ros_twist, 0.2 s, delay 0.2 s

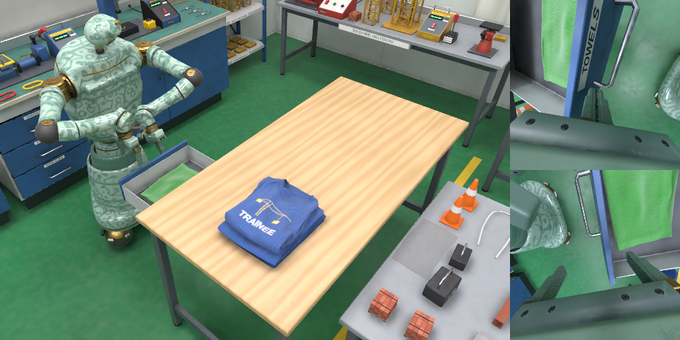R 428 -153 824, 1 0 -100, 100 1 1, 110. L 430 21 741, 45 -1 -89, -89 1 -45, 2. Base. Camera 1834 -959 2033, -49 58 -65, 77 64 -1

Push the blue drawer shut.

right_twist: {linear: {x: 0.000, y: 0.000, z: 0.000}, angular: {x: 0.00, y: 0.00, z: 0.00}}
right_gripper: {position: 0.110}
left_twist: {linear: {x: 0.019, y: 0.000, z: -0.001}, angular: {x: 0.01, y: -0.04, z: 0.00}}
left_gripper: {position: 0.006}
cmd_vel: {linear: {x: 0.000, y: 0.000}, angular: {z: 0.00}}
